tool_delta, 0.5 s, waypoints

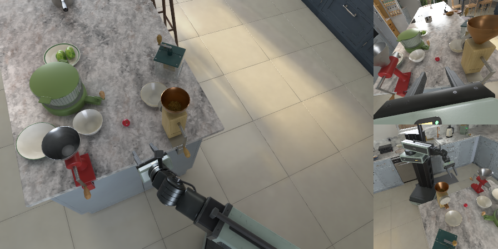R -79 881 341, -40 59 70, 87 0 49, 58. Camera 1097, 8 88 46, 100 -9 0

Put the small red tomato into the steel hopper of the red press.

R395501578500498500500
